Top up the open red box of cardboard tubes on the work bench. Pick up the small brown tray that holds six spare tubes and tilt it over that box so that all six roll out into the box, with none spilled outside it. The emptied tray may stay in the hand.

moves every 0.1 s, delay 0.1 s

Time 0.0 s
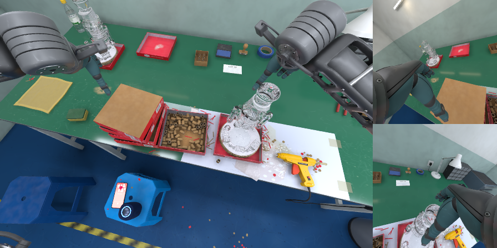C564 R567593339489599505578505563096t515488623i521606624m504606625r487607622e612567255 L437589337505600508546505411096t515512623i521394624m504394625r487393622e371535260

hold
R500496500
R500490500
R500482500
R500475500
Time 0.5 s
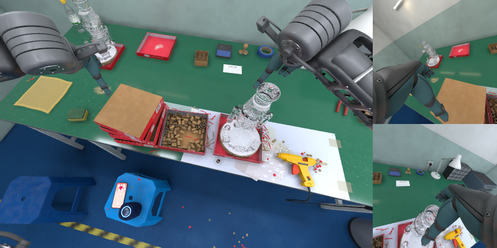C564 R567590339489599505577505563096t515488623i521606624m504606625r487607622e612567256 L437589337505600508546505411096t515512623i521394624m504394625r487393622e371535260

R500475500e497482501
R500482500e499481498
R500489500
hold
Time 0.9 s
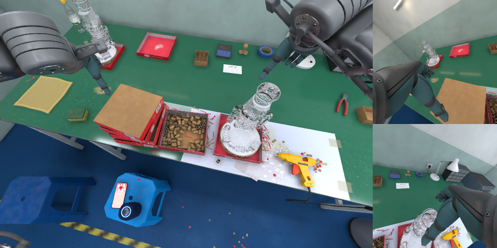C564 R567580339489599506578505563096t515488623i521606624m504606625r487607622e611559256 L437588337505600508546505411096t515512623i521394624m504394625r487393622e371535259

hold
hold
hold
B503500497
B511500490
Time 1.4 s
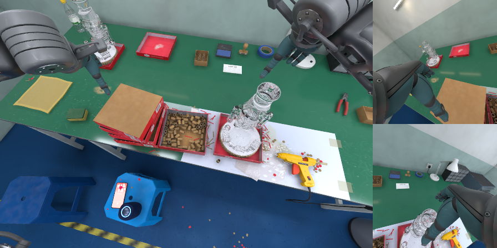C564 R567580339489599505578505563096t515488623i521606624m504606625r487607622e611558256 L437588337505600508546505411096t515512623i521394624m504394625r487393622e371535259

B522500481
B533500471
B542501462
B551503455
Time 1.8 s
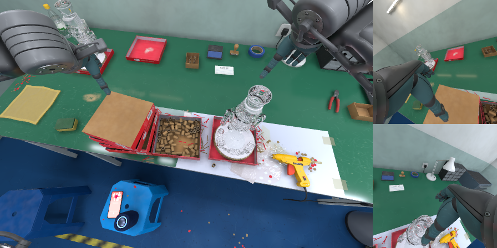C564 R567580339489599506578505563096t515488623i521606624m504606625r487607622e610559255 L437588337504600508546505411096t515512623i521394624m504394625r487393622e369535256

B557505449
B562508445
B565511442
B566513441
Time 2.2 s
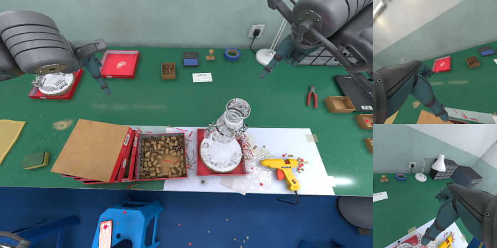C564 R567580339489599506578505563096t515488623i521606624m504606625r487607622e609559255 L437588337504600508546505411096t515512623i521394624m504394625r487393622e369535253

B564516442
B560518445
B554519449
R500500499 B547519455
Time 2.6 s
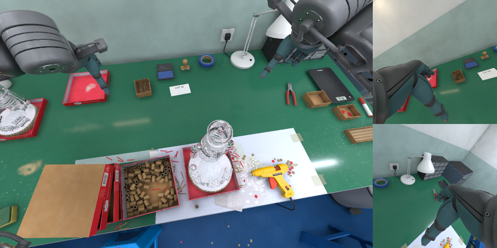C564 R567580340489599506577505563096t515488623i521606624m504606625r487607622e610559255 L437588337504600508546505411096t515512623i521394624m504394625r487393622e370535254

B539517462
B530514470
B520511479
B510506489
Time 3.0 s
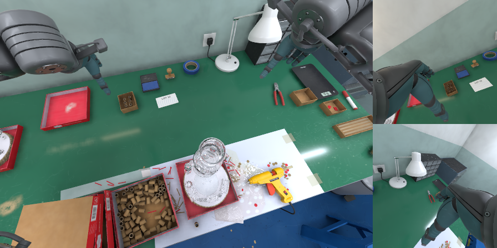C564 R567579340489599506577505563096t515488623i521606624m504606625r487607622e611559255 L437588338504600508546505411096t515512623i521394624m504394625r487393622e371535257

hold
hold
hold
hold
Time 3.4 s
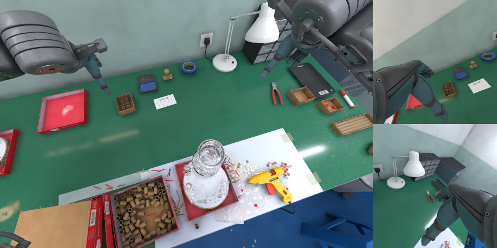C564 R567580339489599505578505563096t515488623i521606624m504606625r487607622e611558256 L437588337505600507546505411096t515512623i521394624m504394625r487393622e371535260

hold
hold
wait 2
Lt500503499i500496498m500498499
Lt500511495i500488494m500491495r500495498
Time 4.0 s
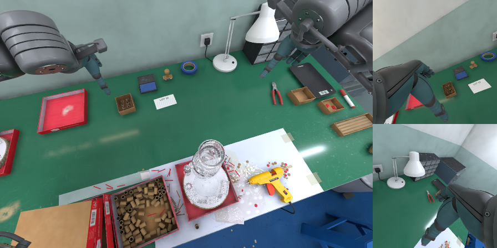C564 R567580339489599505578505563096t515488623i521606624m504606625r487607622e611559256 L437588337505600508546505411096t515512623i521394624m504394625r487393622e371535259

Lt500518489i500482489m500488492r500489494
Lt504521485i500478484m500481486r500480487
Lt500514488m500487490r500485488
Lt500508492m500490492
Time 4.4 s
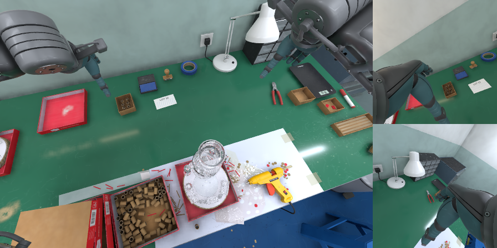C564 R567580339489599505578505563096t515488623i521606624m504606625r487607622e611559256 L437588337505600508546505411096t516529614i521379617m504381617r487382616e371535259

Lt497502497m500494495r500493494
Lt499501499m500496497r500495496
L499501500t499496504i500503503m500502502r500500501
L497507502501501498500t500493505i500505503m500503502
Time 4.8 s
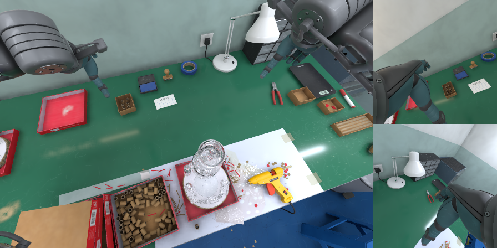C564 R567580339489599505578505563096t515488623i521606624m504606625r487607622e611559256 L437588337505600508546505411096t515536606i521371608m504370608r487370606e371535259

L493515505502502496500t500497503i500503502m500503503
L486526510503502493500t500491505i500507503m500503501
L480535514504503490500t500501500i500499500m500501501
L476541516505504488500t500494504i500504503m500502501
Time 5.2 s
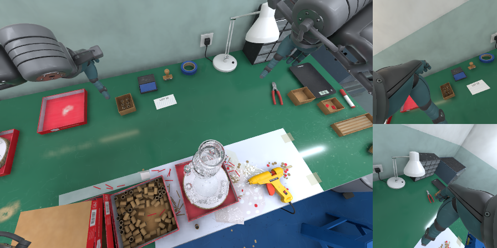C564 R567580339489599505578505563096t515488623i521606624m504606625r487607622e611559256 L434595340511599510544504410096t515531611i521376611m504374611r487373608e366543258

L473544517506504487500t500504498i500496499m500498500
L472545519506504487500t500504498i500498499m500499500
L472545520505503488500e494562475
L471545520504502489500e499542480
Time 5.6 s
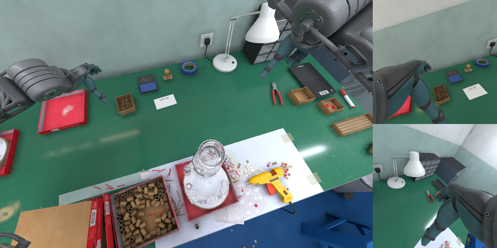C564 R567580339489599505577505563096t515488623i521606624m504606625r487607622e611558256 L424613348530594516539503408096t515530612i521375611m504373612r487373608e358573248

L471545520504502490500e501529485
L473545521504502490500e501516492
L476545521503501490500
L476543521503500491500e503504509
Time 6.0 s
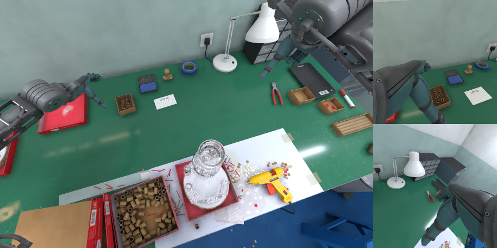C564 R567580339489599505577505563096t515488623i521606624m504606625r487607622e611559256 L412633356545587520536503407096t515533610i521374611m504373612r487373608e358586242

L478542521502500492500e508524508
L483543521502500493500
L489543521502499493500
L492538518501499494500
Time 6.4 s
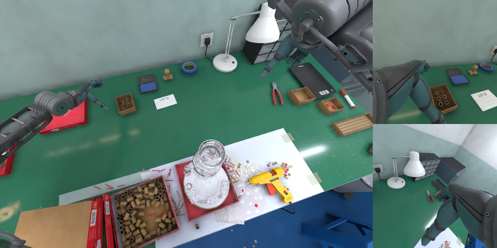C564 R567580339489599505578505563096t515488623i521606624m504606625r487607622e611558256 L403651365555580522536501407096t515533610i521374611m504373612r487373608e361595246

L495530514501499496500
L498519509501499498500
L500512505
L499505503500500499500
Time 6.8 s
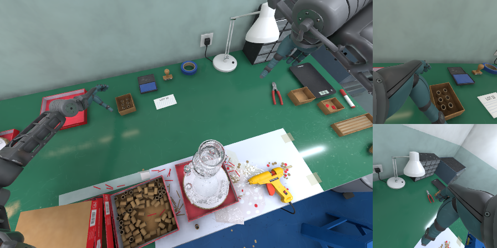C564 R567580339489599505578505563096t515488623i521606624m504606625r487607622e611558256 L401664372561576524537500407096t515533610i521374611m504373612r487373608e368608250

hold
L499500500
hold
hold
hold
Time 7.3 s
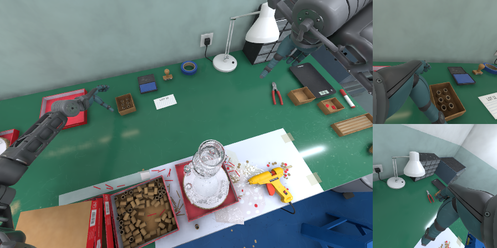C564 R567580339489599505577505563096t515488623i521606624m504606625r487607622e611558256 L401666372561575524537500407096t515533610i521374611m504373612r487373608e369609251

L502505501t500498502i500501501r500503502
L504512502501499501500t500492505i500505503m500503501
L509520503t500497502i500503503m500503503r500503502
L512525504500499500500t500492504i500505502m500503501
L513522505t501482508i500510504m500506502
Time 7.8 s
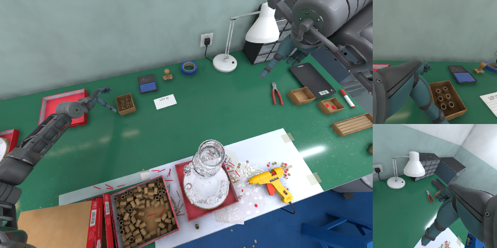C564 R567580339489599505578505563096t515488623i521606624m504606625r487607622e611558256 L403670373560576525538501407096t515528614i521377613m504375613r487375610e371612251

L512517505t500500499i500502501m500501501
L510514505t500495502i500504502m500503501
L509513504t500512494i500493497m500497500
L509511504t500503499i500498499m500499500
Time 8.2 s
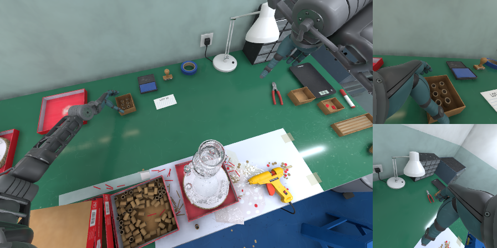C564 R567580339489599505578505563096t515488623i521606624m504606625r487607622e611558256 L408679375560576525538500408096t515522616i521382615m504378614r487376610e377618254

L507510504t500495502i500502501m500501500
L504506502t500504497i500498499m500499500
hold
L500500500t500509495
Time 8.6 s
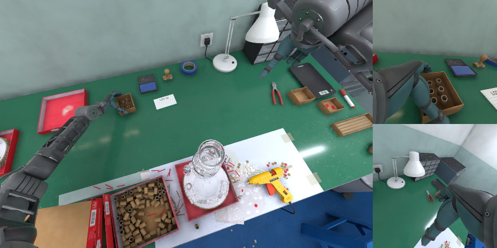C564 R567580339489599505578505563096t515488623i521606624m504606625r487607622e611558256 L411683377560576525538500408096t515522617i521382615m504379614r487376610e380621256

Lt500503498
Lt500498502i500504504m500505504r500505504
hold
Lt500497502i500506504m500506504r500505504
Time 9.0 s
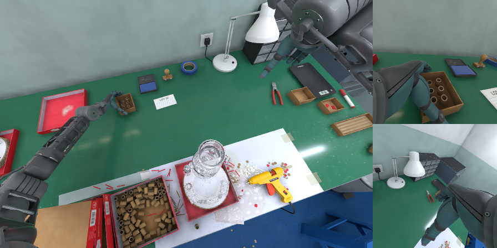C564 R567580339489599505578505563096t515488623i521606624m504606625r487607622e611558256 L411683377560576525538500408096t515529613i521378614m504377615r487377611e380621256

Lt500498501i500508504m500506503r500506504
Lt500498501i500507504m500505503r500506504
Lt500497502m500505503r500506503
Lt500496502i500504502m500504503r500506503
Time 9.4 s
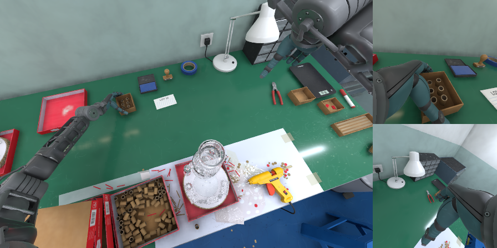C564 R567580339489599505578505563096t515488623i521606624m504606625r487607622e611558256 L411683377560576525538500408096t515525615i521387620m504385620r488385617e380621256

Lt500496503i500505503m500505503r500505503
Lt500496503m500505503r500504503
Lt500496502i500504502m500505502r500504502
Li500501500m500505501r500506501
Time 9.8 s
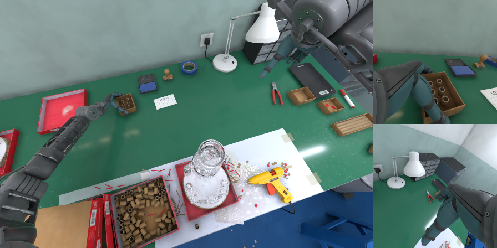C564 R567580339489599505578505563096t515488623i521606624m504606625r487607622e611558256 L411683377560576525538500408096t515521619i521391623m504391624r488391620e380621256

Lt500498501m500505501r500506501
Lm500505501r500499500
Lt500498500m500501500r500501500
Lt499493502i500502501m500502500
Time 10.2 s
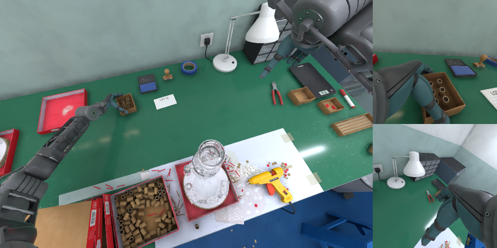C564 R567580339489599505578505563096t515488623i521606624m504606625r487607622e611558256 L411683377560576525538500408096t515520619i521392623m504395625r488394621e380621256

Li500503501r500502501
L500499500m500503501r500502501
L500493500m500504501r500503501
L500484500r500503501
L501471499500501500500
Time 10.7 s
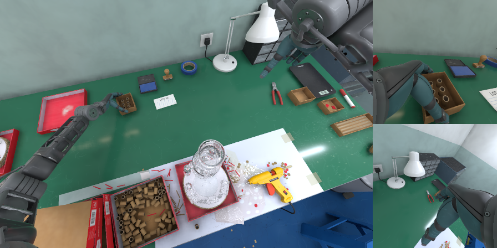C564 R567580339489599505578505563096t515488623i521606624m504606625r487607622e611558256 L411681376560576525538500408096t516516621i521393623m504395625r487395621e380620256

L503461497500503500500
L507455492500506500500
L513456486500509501500
L520467480499510505500
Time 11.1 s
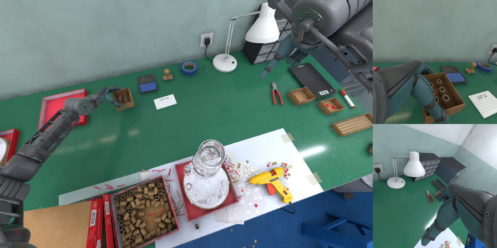C564 R567580339489599505577505563096t515488623i521606624m504606625r487607622e611558256 L414664374561576522533501405096t516516621i521393623m504395625r487395622e374614254

L524481476498511509500
L522490479498509513500
L516493484499506515500t498498500
L511494489500504514500
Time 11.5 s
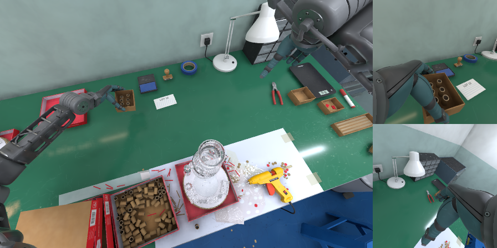C564 R567580339489599505578505563096t515488623i521606624m504606625r487607622e611558256 L422656365551585512519502402096t516516621i521393623m504395625r487395622e368606251

L508495491500503512500
L505496494500503510500
L503497497500502507500
hold
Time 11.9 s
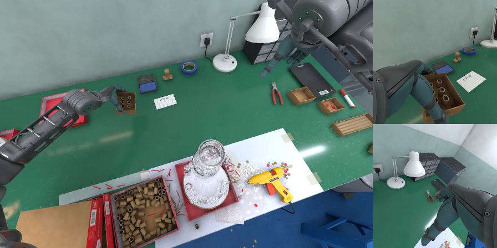C564 R567580339489599505578505563096t515488623i521606624m504606625r487607622e611558256 L425655361536593510514505401096t515516620i521394623m504396625r487395622e367604252

L501500499
hold
hold
B499499500
B496497500
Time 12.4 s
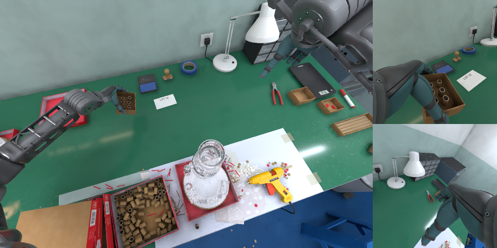C564 R567580339489599505578505563096t515488623i521606624m504606625r487607622e611558256 L425654361535593510514505401096t515516620i521394623m504396625r487395622e367604252

B489494500
B481490500
B473484501
B466480501
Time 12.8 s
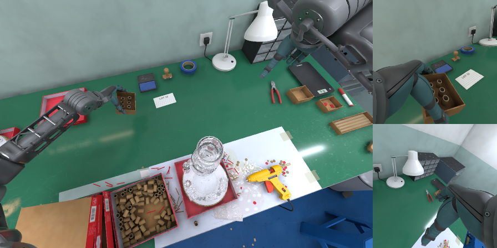C564 R567579340489599506578505563096t515488623i521606624m504606625r487607622e611559255 L425654361535593510514505401096t515516620i521394623m504396625r487395622e367604252

B459477501
B453474500
B448471501
B445469501
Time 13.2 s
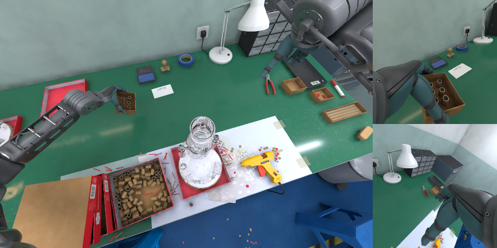C564 R567580340489599505578505563096t515488623i521606624m504606625r487607622e611558256 L425654361535593510514505401096t515516620i521394623m504396625r487395622e367604252

B442467501
B440466501
B440466501
B440467501
